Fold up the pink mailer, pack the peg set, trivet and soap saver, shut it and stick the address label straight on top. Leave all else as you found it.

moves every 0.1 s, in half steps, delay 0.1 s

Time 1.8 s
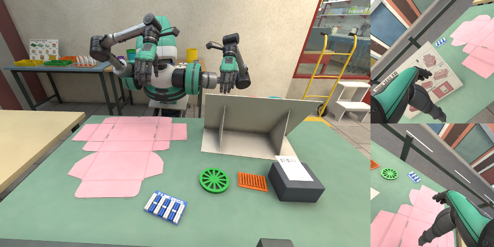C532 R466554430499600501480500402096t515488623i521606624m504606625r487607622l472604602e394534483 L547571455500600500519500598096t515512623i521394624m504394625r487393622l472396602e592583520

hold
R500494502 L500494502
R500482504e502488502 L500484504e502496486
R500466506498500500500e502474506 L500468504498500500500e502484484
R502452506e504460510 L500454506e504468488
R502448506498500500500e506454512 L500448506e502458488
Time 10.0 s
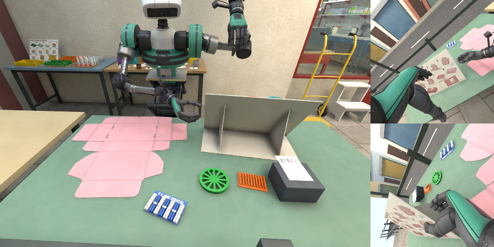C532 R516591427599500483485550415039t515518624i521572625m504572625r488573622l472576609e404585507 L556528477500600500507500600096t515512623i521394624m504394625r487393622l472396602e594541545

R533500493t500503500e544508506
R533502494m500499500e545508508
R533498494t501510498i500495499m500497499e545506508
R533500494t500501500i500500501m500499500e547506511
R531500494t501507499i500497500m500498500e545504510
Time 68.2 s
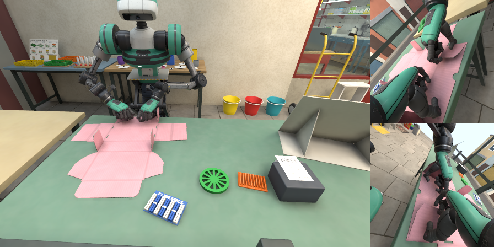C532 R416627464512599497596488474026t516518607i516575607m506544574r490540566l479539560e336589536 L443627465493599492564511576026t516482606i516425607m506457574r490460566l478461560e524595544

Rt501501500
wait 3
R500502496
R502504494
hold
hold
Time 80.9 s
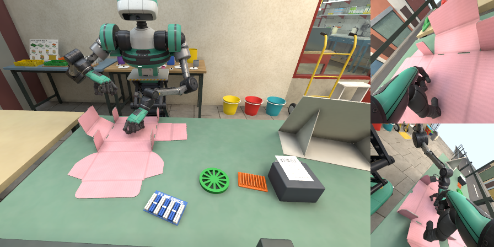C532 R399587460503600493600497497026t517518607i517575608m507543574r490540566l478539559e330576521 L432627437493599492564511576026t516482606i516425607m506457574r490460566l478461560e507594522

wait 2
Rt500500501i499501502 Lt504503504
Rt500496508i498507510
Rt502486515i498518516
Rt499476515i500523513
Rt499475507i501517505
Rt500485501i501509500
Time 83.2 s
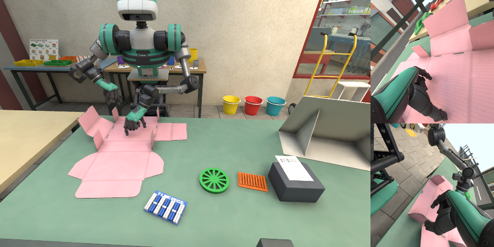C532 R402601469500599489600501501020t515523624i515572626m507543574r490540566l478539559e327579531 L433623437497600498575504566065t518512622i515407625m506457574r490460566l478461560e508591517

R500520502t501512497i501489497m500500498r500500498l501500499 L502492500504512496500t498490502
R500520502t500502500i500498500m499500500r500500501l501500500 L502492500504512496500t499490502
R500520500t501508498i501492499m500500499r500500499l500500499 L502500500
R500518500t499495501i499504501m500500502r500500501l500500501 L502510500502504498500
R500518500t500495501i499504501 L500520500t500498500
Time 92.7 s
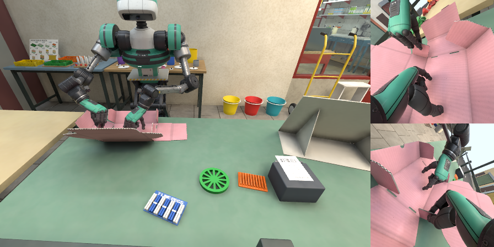C532 R402610423500596471600500501000t514539624i517551626m507544565r490540558l479540552e347578507 L433623437498600500582502558050t515497624i515408625m506456573r491460565l478461559e507589514

R502526542494500500500
R502528536496500500500t506520492r500501499l500501499
R502528528496498500500
R502528520
R502522512i503480491r500502499
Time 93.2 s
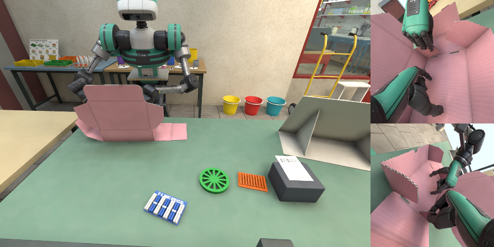C532 R402616431500594465600500501000t514539624i517551626m507545563r490541556l478541551e341583517 L433623437498600500582502558050t515497624i515408625m506456573r491460565l478461559e508589514

hold
hold
R500506500
hold
L510510506502506502500t500502500i500499500
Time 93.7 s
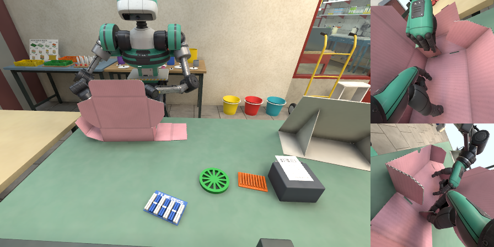C532 R402617432501594465600500502000t514539624i518551626m507545563r490543556l478541551e340584519 L433623437499600499582502558050t515497624i515408625m506456573r491460565l478461559e507589514

Rt506521491l500501500 L516470508500516510500t500506501i500495501m500500501r500500501
R502504498500500500500 L518428508496524518500t500511500i500493500l500500501
L518398510492526524500t500508499i500493499m500500501
R500504500 L524406518492528524500
L532424526494530524500i500498500
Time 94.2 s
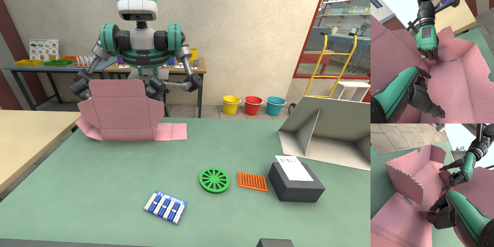C532 R402617432501594465600500502000t515539624i518551626m507545563r490543556l478542551e340584519 L436609440486599497589514543063t515506625i515400625m506456574r491460565l478461559e513587514

L542444534494530524500
L552460542494530524500
L560474548494530524500
Rt506520492 L562482552496530524500
L564486554496530522500
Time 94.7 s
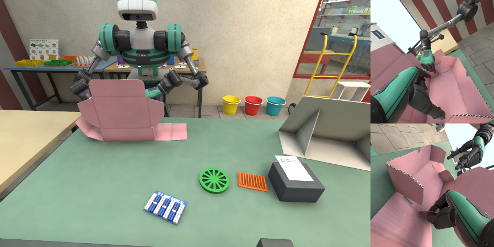C532 R402617432501594465600500502000t515539624i518551626m507545563r490543556l478542551e340584519 L448597450465594496592535518065t515507624i515399625m506456574r491460565l478461559e524586521

L564484554496530522500
L550488542496524518500
L526494522498514510500
hold
hold
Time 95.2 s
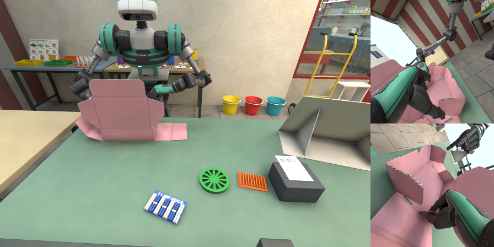C532 R402617432501594465600500502000t516539624i518551626m507545563r490543556l478542551e340584519 L459594459452588500588548499065t515507624i515399625m506456574r491460565l478461559e531587531

hold
hold
hold
L500500502
hold
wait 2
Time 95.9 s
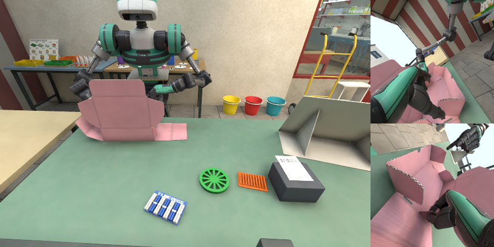C532 R402617432501594465600500502000t516539624i518551626m507545563r490543556l478542551e340584519 L459594460453588501588547499065t515507624i515399625m506456574r491460565l478461559e530587531

Lt505497501i501498499m500500501
Lt532479501i503486494m499501515r500502505l500500501
Rt507520491i502481491 Lt555450489i507468483m498471546r498492534l500500516
Lt551426469i509463477m497419543r494450554l492476541
Lt516417454i509472478m499399511r493405531l481434535
Lt485437461i505486486m500428484r494407494l481422507
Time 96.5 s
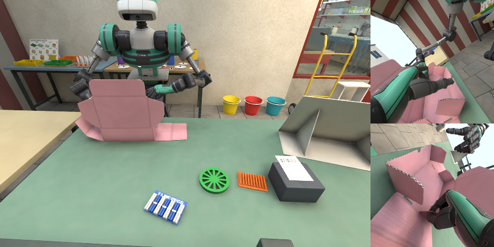C532 R402617432501594465600500502000t516539624i518551626m507545563r490543556l478542551e340584519 L459594460453588501588547499047t578445605i523365607m503401627r486431617l476449594e531587531

Li502495494m501470483l486446484
Li501497496m501490491l498479485
Lt494496499i501497496m500494494r500496495l501493493
L502522500i501497496
L504562498
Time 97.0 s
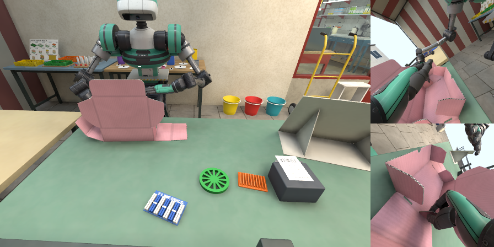C532 R402617432501594465600500502000t516539624i518551626m507545563r490543556l478542551e340584519 L459594460452588500588548499028t556397575i526359600m504348603r482356598l459378586e531587531

L504594498m500499499
L504604500t500500499
L504588500500498498500
L504560500
L502536500
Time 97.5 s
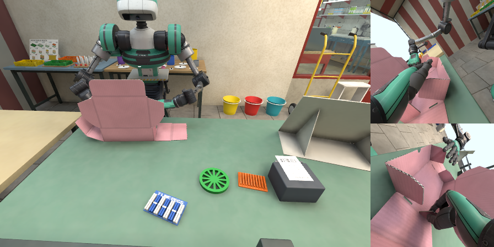C532 R402618432501594465600500502000t516539624i518551626m507545563r490543556l478542551e340584519 L460616459453588501588547500028t555396574i527359600m504346602r482356598l460377585e527591535

L500528500
L500522498502500500500
L502514494506500500500
L502506484508500500500
L500504472510500500500
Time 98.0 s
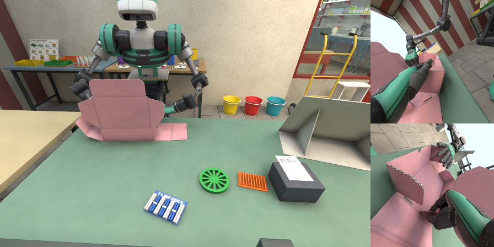C532 R402617432501594465600500502000t516539624i518551626m507545563r490543556l478542551e340584519 L460622458453588503588547502028t556396574i527359600m504346602r482356598l460377585e526592535

L498504466510500500500
L498506462510500498500t497499501i500497496
L498508462508500498500
L496512462506498498500t499500502
L494514468506498500500t499500502
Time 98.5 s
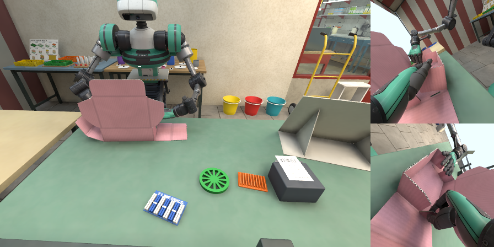C532 R402617432501594465600500502000t516539624i518551626m507545563r490543556l478542551e340584519 L460623450453588510588547505028t555396573i527359600m504346602r482356598l460377585e521590525

L492516474
Rt508520492 L492516482504500500500t500501501i500497497
L492516490502500498500t500501501
L494514496i500497496
Lt499500502
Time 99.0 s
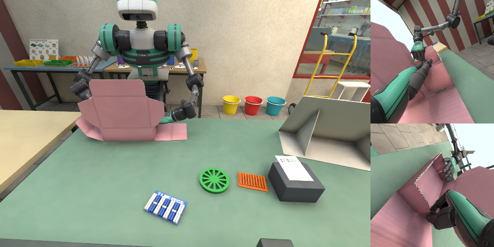C532 R402618432501594465600500502000t517539624i518551626m507545563r490543556l478542551e340584519 L458625445452587513588547507029t556396573i527356597m504346602r482356598l460377585e517588518

Lt498500502i500500499
L500510502i500501501
Lt499501502
R500500500t504510496i501490496 L500512500t499501503
R500498498t499500500i500499500 L500514500
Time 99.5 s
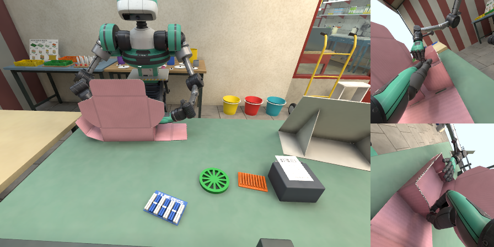C532 R402618432501594465600500502000t517539624i518551626m507545563r490543556l478542551e340584519 L457625445453587512588547507029t555395574i526356597m504346602r482356598l460377585e516588518

R502478502t500499500i500501500
R504448508t500499500i500501500
R500422510508500498500t501498500i500502500 Lt499501503l501500500
R494418510518500496500i500504500 Ll501500501
R486426506528502494500t500493500i499515500m500499504r500498504l501498502
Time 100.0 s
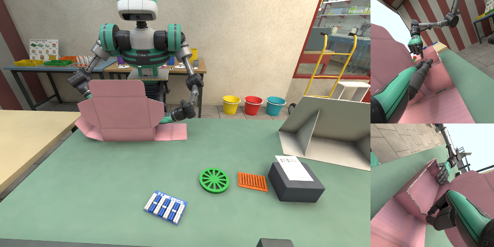C532 R402606435502595468600499502000t516536624i518550625m507545563r490543556l478542551e339582518 L457625445452587512588547506030t557396574i526357597m504346602r482356598l460377585e516588518

R480440504532502492500t499487500i498519500m500498507r500499504l500499503 Lt497501503l500501501
R472448504534500488500t499483500i498521499m500499507r500498507l501498505 Lt500501503
R460452504534500488500t499482500i499518500m500500502l500499504 Lt499501502
R440458506528500488500t499489500i499511500m500501504r500500503
R418468508516500490500r500500502l500500502 Lt495499502
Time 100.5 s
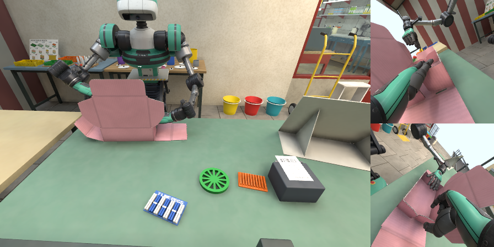C532 R395592437510599495599490500030t515516625i516577626m507543570r490541563l478540556e339575510 L457625445453587512588547506030t558397575i526357597m504346602r482356598l461379588e516588518

R404478510508500492500t500499500r500500502 Lt495499502l499498497
R400482512504500492500l500500502 L500516502t498501502l498498497
R422488508502500494500r500500501 Lt498501502
R462494504m500500501 Lt500502502l499498496
R492498500l501500501 Lt500501502l499498496
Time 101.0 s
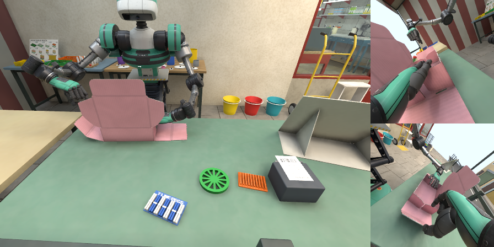C532 R373587440518598500598482499034t515513624i515580626m507544574r490541565l478540559e331571514 L457625445453587512588547506029t553396575i526357597m504346602r482356598l460379588e516588518

R502500498 Lt499501502l499498495
Ll499498495
Lt500501502l499498495
Lt503502502
R502500500 Ll500499499
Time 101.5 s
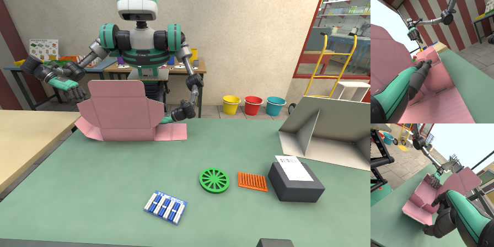C532 R373586440517599500599483499034t515513624i515580626m507544574r490541566l479540560e331570514 L457625445453587512588547507029t554396574i526357597m504346602r482356598l459376581e516588518

hold
Ll501501502
hold
Ll501501502
Ri500501500 Ll500501502
Rt500498500i500504500m499499504r500499501 Ll500501502
Rt500490501i502513501m499501520r500497512l501498505
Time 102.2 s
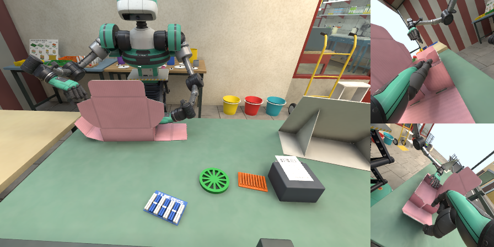C532 R373586441517599500599483499034t515513624i515580626m507544575r490541566l479540560e331571514 L457625445453587512588547507029t555396574i526357597m504346602r482356598l460376583e516588518

Rt500481500i504517500m498522541r498512541l501500525 Ll500502502
Rt500479498i505520498m498555543r496545553l497523545 Ll500501501
Rt500485498i504513498m499552527r497561539l490557538 Ll500501501
Rm500536508r500547513l492561514 Ll500502503
Rm500517500r501526499l497534498
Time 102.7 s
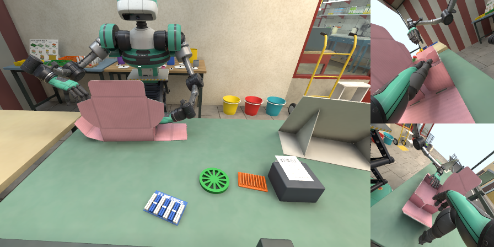C532 R373586441517599500599483499096t515488623i521605624m504595626r487589624l473578610e331571514 L457625445453587512588547507029t555396574i526357597m504346602r482356598l460377584e516588518

Rm500508499r500512498l501513495 Ll500501502
Rl501505498
R498504498t500507502i500498501m500498500r500497500l500502499 Ll500499500
R480516498500500496500t500513501i500492501m500492500r500490500l500495502
R458530498500500492500t500516501i500488501m500488500r500488500l500491504 Ll500500499
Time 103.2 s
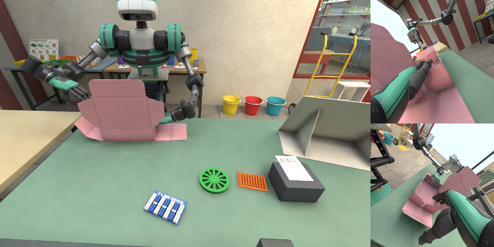C532 R373587441517599500599483500096t515492624i521604625m504604625r487603622l472601604e331571514 L457625445453587512588547506029t555396574i526357597m504346602r482356598l460377585e516588518

R446540498500500490500t500512500i500491500m500488500r500489500l500489504 Ll499500500
R444540498500498490500t500511500i500494499m500488500r500488500l500490502
R446540498500498490500t500505500i500493499m500488500r500488500l500497500 Ll500501501
R450542498500500492500t500505500i500490500m500494500r500495500l499501499 Ll500502502
R464552498500500494500t500504500i500491500m500495500r500496500l499504498
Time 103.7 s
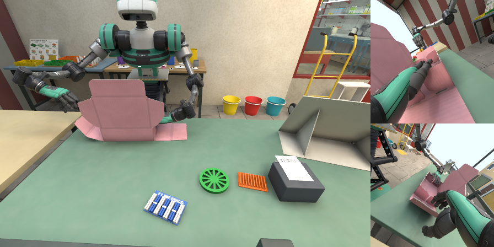C532 R360597440526597500597474500061t515509624i521588626m504584625r487583622l474582611e329571517 L457625445453587512588547506029t555396574i526357597m504346602r482356598l460377585e516588518

R484562498i500496500m500497500l499504498
R512568498t500501500i500500499m500499500l499501498
R536566498t500508499i500497499m500497499
R550562498500500502500t500502500i500498500m500499500l499503498 Lt501502502
R554558500500500504500t500499500i500499500l500501499e516520506 Ll500500499
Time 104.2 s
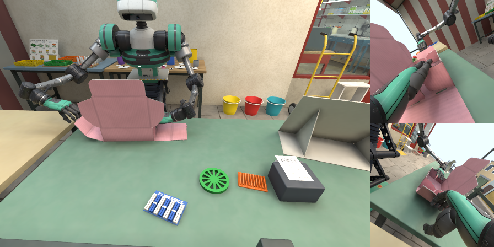C532 R361612440528596500596472500049t515516624i521580625m504580625r488581622l473583609e331575518 L457625445453587512588547506029t555396574i526357597m504346602r482356598l460377585e516588518

R558552498500500502500e516518504 Lt500502503
R560538498500500498500
R562510500500500486500 Ll500501501
R558480500500500476500 Lt500501502l500502502
R552468498500500468500
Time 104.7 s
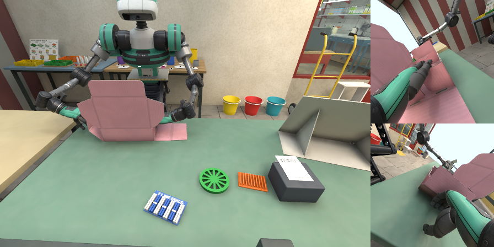C532 R376620440532595500595468500051t515514624i521580625m504580625r488581622l473583609e336580519 L457625445453587512588547507030t554396575i526357597m504346602r482356598l460378585e516588518

R546468498498500464500 Lt499501502l500500501
R544470498498500462500
R546470500500500464500 Lt499501501
R552470500500500476500 Lt499500501
R556472500m500502500 Lt499500501
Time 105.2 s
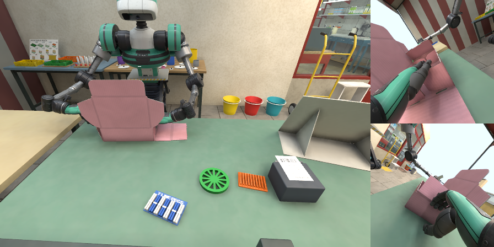C532 R389612440559580500580441500051t515514624i521580625m504579625r488581622l473583609e342585519 L457625445453587512588547506029t551395575i526357597m504346602r482356598l460377585e516588518

R542484498500500500500 Ll499500500
R524500498500500506500i500503501 Lt498500501
R512514498502500508500m500503501
R508518498i501507501m500504501
R508524500500500506500i501507501 Lt497500501
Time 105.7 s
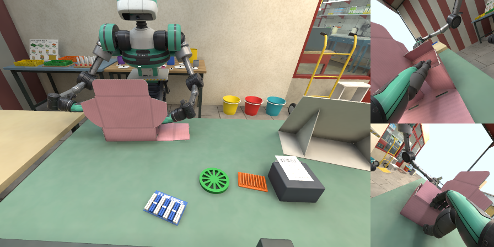C532 R396609441559581500581441500049t515514624i521576625m504579624r488581622l473583609e344586520 L457625445453587512588547506028t551395574i526357597m504346602r482356598l459377585e516588518

R510528500500500508500i501507500m499503501 Ll501500501
R512532500502500512500i500508501m499503502
R512520498502500514500i500505500
R522508498502500524500m500504502 Ll501503503
R534500500502500534500 Ll501503503
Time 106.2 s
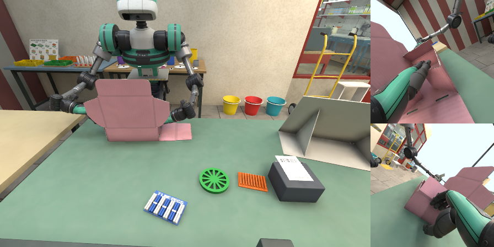C532 R397613440553585500585447500053t515514624i521583626m503580625r488581622l473583609e344587520 L457625445453587512588547506028t550395574i526357597m504346602r482356598l460377585e516588518

R534500500500500536500i500499500
R528504500500498530500i500497500 Ll500499498
R520506500502500526500i500496500m501500500 Ll499498497
R518504498502500526500m501499499 Lt503500500l499498497
R518506500500500532500m500499499 Lt505500499
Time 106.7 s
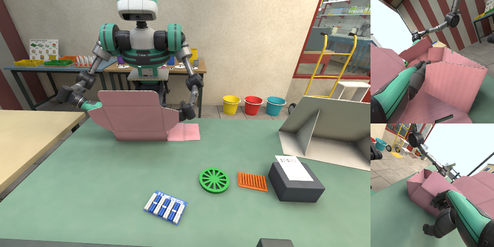C532 R403613441531595500595469500053t515513624i521581626m504583626r488581622l473583609e344585517 L457627445453587513588546507028t549395575i526357597m504346602r482356598l460378586e516589518

R522512500500500536500m500499499 Lt505501499l500499500
R518520500500500536500m500499500
R510524500500500530500m500499500 Lt502501500
R504528500500500520500
R500528500500500510500 Ll500500499
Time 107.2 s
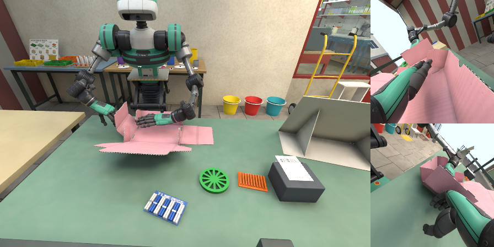C532 R406617441503600500600497500052t515513624i521580626m504581625r488581622l473583609e346582512 L457627445453587513588546507029t555396574i526357597m504346602r482356598l460377585e516588518

R498518500 Ll500499499
Ll500501500
Ll500501501
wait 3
R500500502
R500498504
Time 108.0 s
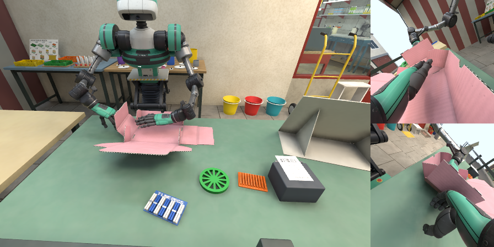C532 R406621440500600500600500500052t515513624i521580626m504581625r488581622l473583609e346582512 L457627445453587513588546507030t556396575i526357597m504346602r482356598l460377585e516588518

hold
hold
hold
R492476502500500502500 L500472500
R486452502498500502500 L500442500
R486436500496500504500 L500422500500498500500
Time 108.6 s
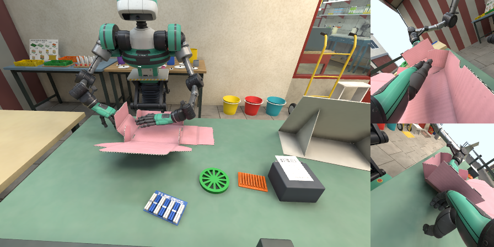C532 R405619441500600500600500500052t515513624i521580626m504581625r488581622l473583609e345582512 L457626445453587513588546507030t556396575i526357597m504346602r482356598l460377585e516588518

R492438502496500504500 L500418500500496496500
R494436502494502508500 L504414498500488490500
R498438502492502510500 L510412496500482486500
R504436502490500512500 L512420496500476482500
R510438504490500512500 L512428496500474480500
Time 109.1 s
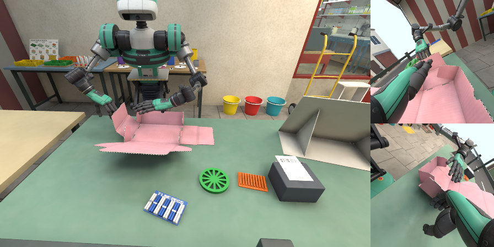C532 R403603441495600495600505499052t515513624i521580626m504581625r488581622l473583609e342577510 L459605445458590509590541514030t556396575i526357597m504346602r482356598l460377585e523585519

R514438504490500514500 L512434494500474478500
R518440506490500514500 L512436494500474478500
R522440508490500514500 L512438494500474480500
R522444508490500512500 L510442496500476482500
R516464506492500508500 L506462498500484488500
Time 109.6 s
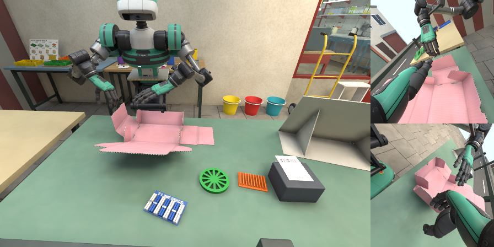C532 R406587442483598486599517499052t515513624i521580626m504581625r488581622l473583609e343572505 L463588443475597502591523535030t556396575i527357597m504346602r482355598l460377585e530579518

L502484500
hold
hold
hold
B501508498
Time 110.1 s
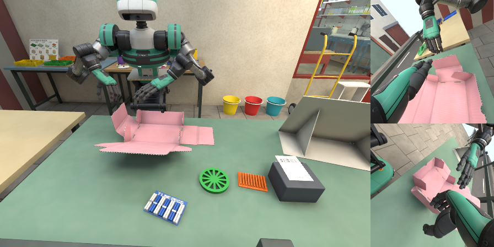C532 R408583443480596483598520498052t515513624i521580626m504581625r488581622l473583609e344570503 L464583443480598500589518541030t556396575i526357597m504346602r482355598l460377585e531577517

B503521493
B505535488
R514498498 B507547485
L510502498 B509555482
B510559480
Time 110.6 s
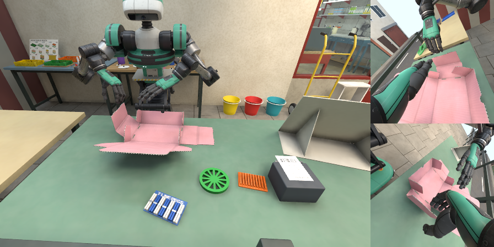C532 R416583442479596483598520495052t515513624i521580626m504581625r488581622l473583609e355570504 L472583440480598501590518539030t556396575i527357597m504346602r482355598l460377585e542577512

B509557481
B508552483
B506542486
B504529490
B502514496
